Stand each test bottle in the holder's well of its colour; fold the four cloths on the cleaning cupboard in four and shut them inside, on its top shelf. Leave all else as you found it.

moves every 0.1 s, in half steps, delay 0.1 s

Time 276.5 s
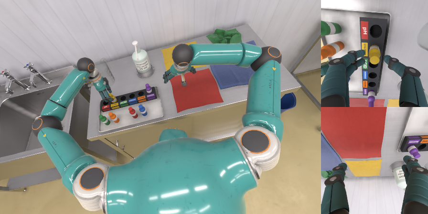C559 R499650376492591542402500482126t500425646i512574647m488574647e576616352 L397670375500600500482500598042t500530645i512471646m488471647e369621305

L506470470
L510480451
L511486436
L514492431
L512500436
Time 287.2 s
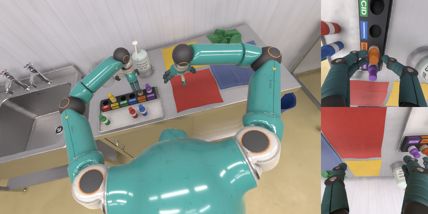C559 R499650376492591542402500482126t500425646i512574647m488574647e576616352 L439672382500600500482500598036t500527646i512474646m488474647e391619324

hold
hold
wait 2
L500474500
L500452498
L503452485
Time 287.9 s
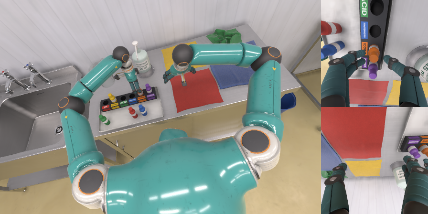C559 R499650376492591542402500482126t500425646i512574647m488574647e576616352 L439668382500600501482499598041t500530646i512471646m488471647e391619324

L507472466498498498500
L509480447
L512486434
L512492434
L512498436
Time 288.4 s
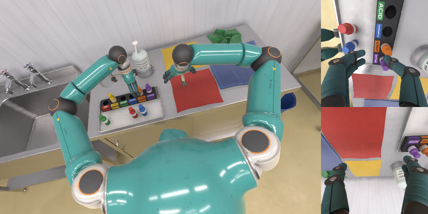C559 R499650376492591542402500481126t500425646i512574647m488574647e576616352 L441661370501600500481500598041t500530646i512471646m488471647e386614321

L511506440
L510512444
L510518444
L511520446
L507514466
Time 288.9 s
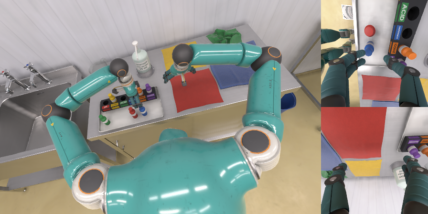C559 R499650376492591542402500481126t500425646i512574647m488574647e576616351 L444664354501600500481500598041t500530646i512471646m488471647e380615316

hold
hold
hold
hold
L500510502500502502500
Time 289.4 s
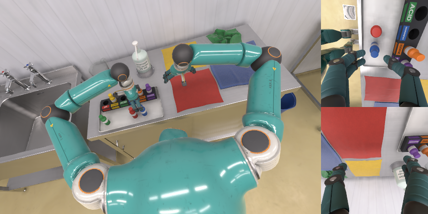C559 R499650376492591542402500482126t500425646i512574647m488574647e576616352 L444665351501600500481500598041t500530646i512471646m488471647e379616315

L499520504
L499524504
L500524502
L500524500
L500524500
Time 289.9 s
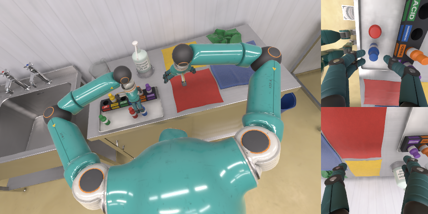C559 R499650376492591542402500482126t500425646i512574647m488574647e576616352 L444671352500600500482500598041t500530646i512471646m488471647e379619315

hold
L500504500
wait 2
Lt500495500i500504500m500505500
hold
Lt500495500i500504500m500506500
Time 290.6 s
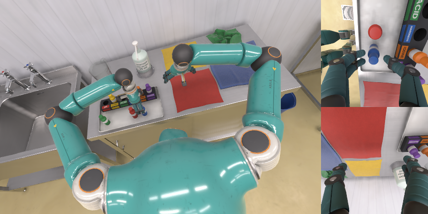C559 R499650376492591542402500482126t500425646i512574647m488574647e576616352 L444673352500600500482500598040t500529646i512472646m488472647e379620315

Lt500495500i500504500m500506500
Lt500495500i500504500m500506500
Lt500495500i500504500m500506500
Lt500495500i500504501m500506500
Lt500495500i500504501m500506500
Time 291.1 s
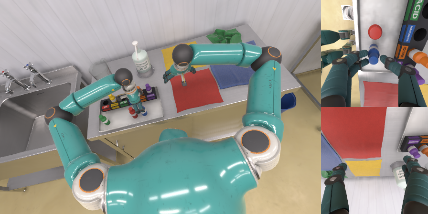C559 R499650376492591542402500482126t500425646i512574647m488574647e576616352 L444673352500600500482500598024t500521646i512478646m488481647e379620315

Lt500495500i500505500m500506500
Lt500497500i500506500m500501500
Lt500500499i500506500
Li500506500
Li500506499
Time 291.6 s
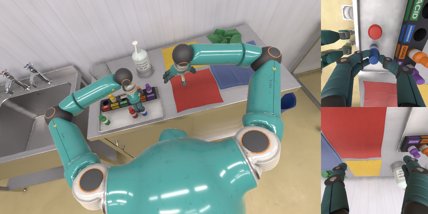C559 R499650376492591542402500482126t500425646i512574647m488574647e576616352 L444673352500600500482500598016t500517646i512485647m488484647e379620315

Lt500496499i500502499m500504499
Lt500491498i500502498m500506498
Lt500490497i500503498m500507498
Lt500493498m500505498
Lm500506498
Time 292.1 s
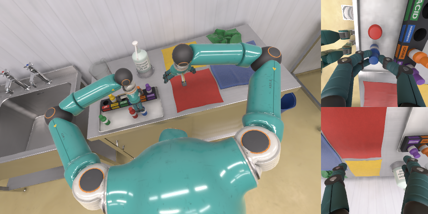C559 R499650376492591542402500482126t500425646i512574647m488574647e576616352 L444673352500600500482500598013t500516645i512486647m488485647e379620315

hold
hold
L500478500
L500458502
L497452515
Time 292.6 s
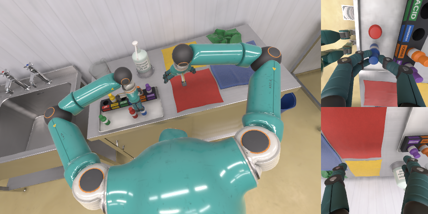C559 R499650376492591542402500482126t500425646i512574647m488574647e576616352 L444670352500600500482500598013t500516645i512486647m488485647e379620315

L493460526
L489464541t500493497i500505498m500507497
L482472549t500492497i500506498m500508497
L475480544
L467488534
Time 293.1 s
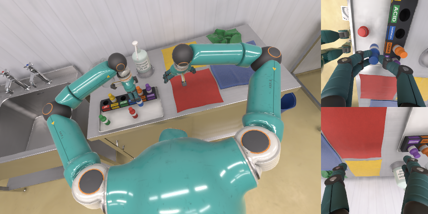C559 R499650376492591542402500482126t500425646i512574647m488574647e576616352 L441660361500600500482500598013t500516645i512487646m488485647e381614317

L455492520
L450496513t500494498i500504499m500506498
L453498519
L461500529
L472502541
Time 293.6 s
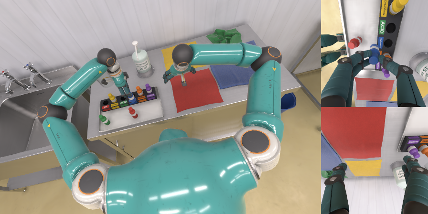C559 R499650376492591542402500481126t500425646i512574647m488574647e576616352 L430659367500600500482500598013t500516645i512487647m488485647e378614314

L480506549
L486512550
L489516543
L495510526
hold
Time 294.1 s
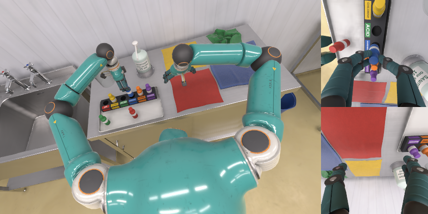C559 R499650376492591542402500482126t500425646i512574647m488574647e576616352 L425662379500600499482501598013t500516645i512487647m488485647e383615318

hold
hold
hold
hold
L498504500
L498508500
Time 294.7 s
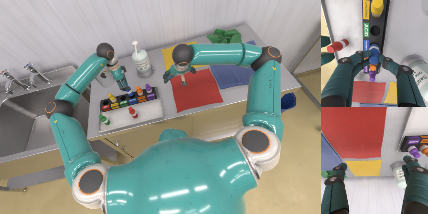C559 R499650376492591542402500482126t500425646i512574647m488574647e576616352 L425662380500600500482500598013t500516645i512487647m488485647e383615319

L498512498
L498512498
L498512500
L500512500
L502512500
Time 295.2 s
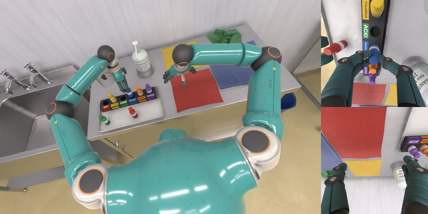C559 R499650376492591542402500482126t500425646i512574647m488574647e576616352 L425665380500600500482500598013t500516645i512487647m488485647e383616318

L500510500
L500510502
L500510500
L500512500
L500512500
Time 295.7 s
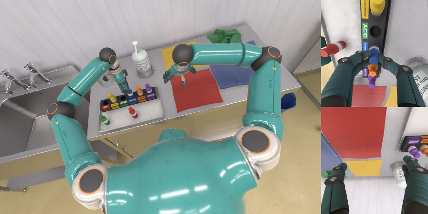C559 R499650376492591542402500482126t500425646i512574647m488574647e576616352 L425668380500600500482500598013t500516645i512487647m488485647e383618318

L500512500
L500510500
L500510500
L500510500
L500512500
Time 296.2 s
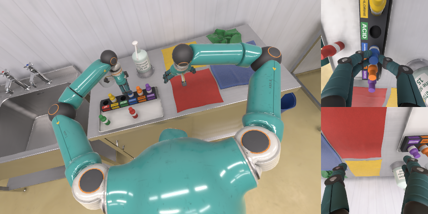C559 R499650376492591542402500482126t500425646i512574647m488574647e576616352 L425671380500600500482500598013t500516645i512487647m488485647e382619318

L500512500
L500512500
L500500500t500493497i500505498m500507497
hold
hold
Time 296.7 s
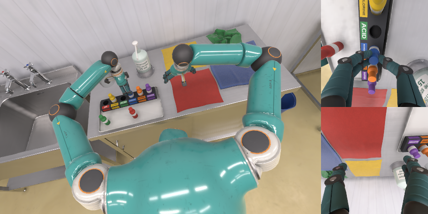C559 R499650376492591541402500482126t500425646i512574647m488574647e576616351 L425672380500600500482500598013t500516645i512487646m488486647e382620318

Lt500493498
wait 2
Lt500496499i500502499m500504499
Lt500499500i500501500m500501500
Lt500501500i500499500m500499500
Lt500503500i500497500m500497500
Lt500504500i500496500m500496500
